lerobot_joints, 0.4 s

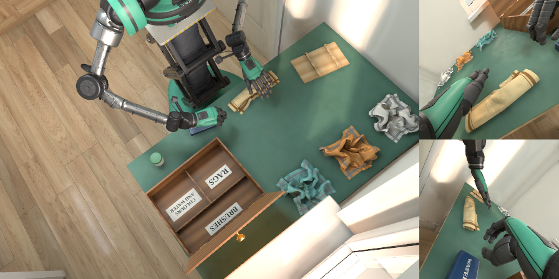R joints 21 56 -48 101 111 -36 -74, 408 -122 859, 14 36 -92, 28 88 38, 16, tips 15 31 124, 24 62 125, 6 62 125, -10 40 66, -22 39 60. L joints -5 26 -38 124 -12 -75 45, 359 89 847, 4 1 -100, -100 2 -4, 29, tips 56 -104 73, 27 -143 97, 4 -153 102, -18 -145 97, -40 -122 85. Torso joints 344. Base. Camera 946 -360 2203, -34 11 -93, 59 80 -12
{"right_j1.pos": 21.2, "right_j2.pos": 56.2, "right_j3.pos": -48.2, "right_j4.pos": 101.0, "right_j5.pos": 110.8, "right_j6.pos": -35.7, "right_j7.pos": -73.6, "right_grip.pos": 16, "right_thumb_x.pos": 15.1, "right_thumb_y.pos": 31.5, "right_thumb_z.pos": 123.9, "right_index_x.pos": 23.7, "right_index_y.pos": 62.0, "right_index_z.pos": 125.0, "right_middle_x.pos": 6.5, "right_middle_y.pos": 62.2, "right_middle_z.pos": 125.5, "right_ring_x.pos": -9.9, "right_ring_y.pos": 40.0, "right_ring_z.pos": 66.1, "right_little_x.pos": -21.6, "right_little_y.pos": 39.3, "right_little_z.pos": 59.5, "left_j1.pos": -4.5, "left_j2.pos": 25.5, "left_j3.pos": -37.5, "left_j4.pos": 124.4, "left_j5.pos": -12.0, "left_j6.pos": -74.7, "left_j7.pos": 45.1, "left_grip.pos": 30, "left_thumb_x.pos": 55.5, "left_thumb_y.pos": -104.5, "left_thumb_z.pos": 73.4, "left_index_x.pos": 27.0, "left_index_y.pos": -143.2, "left_index_z.pos": 96.9, "left_middle_x.pos": 4.2, "left_middle_y.pos": -153.5, "left_middle_z.pos": 102.0, "left_ring_x.pos": -17.9, "left_ring_y.pos": -145.3, "left_ring_z.pos": 97.5, "left_little_x.pos": -39.7, "left_little_y.pos": -122.3, "left_little_z.pos": 85.2, "t1.pos": 344.0, "forward.pos": 0.0, "left.pos": 0.0, "turn_left.pos": 0.0}

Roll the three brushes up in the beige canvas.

{"right_j1.pos": 21.3, "right_j2.pos": 56.2, "right_j3.pos": -48.2, "right_j4.pos": 101.0, "right_j5.pos": 110.8, "right_j6.pos": -35.7, "right_j7.pos": -73.6, "right_grip.pos": 17, "right_thumb_x.pos": 15.3, "right_thumb_y.pos": 31.2, "right_thumb_z.pos": 123.7, "right_index_x.pos": 23.7, "right_index_y.pos": 62.1, "right_index_z.pos": 124.9, "right_middle_x.pos": 6.5, "right_middle_y.pos": 62.0, "right_middle_z.pos": 125.4, "right_ring_x.pos": -9.9, "right_ring_y.pos": 39.9, "right_ring_z.pos": 66.1, "right_little_x.pos": -21.5, "right_little_y.pos": 39.3, "right_little_z.pos": 59.6, "left_j1.pos": -11.8, "left_j2.pos": 31.3, "left_j3.pos": -38.9, "left_j4.pos": 123.8, "left_j5.pos": -21.7, "left_j6.pos": -58.2, "left_j7.pos": 50.6, "left_grip.pos": 30, "left_thumb_x.pos": 55.3, "left_thumb_y.pos": -104.0, "left_thumb_z.pos": 74.1, "left_index_x.pos": 27.2, "left_index_y.pos": -143.1, "left_index_z.pos": 97.0, "left_middle_x.pos": 4.1, "left_middle_y.pos": -153.6, "left_middle_z.pos": 101.9, "left_ring_x.pos": -18.0, "left_ring_y.pos": -146.3, "left_ring_z.pos": 95.9, "left_little_x.pos": -40.0, "left_little_y.pos": -122.1, "left_little_z.pos": 85.6, "t1.pos": 344.0, "forward.pos": 0.0, "left.pos": 0.0, "turn_left.pos": 0.0}
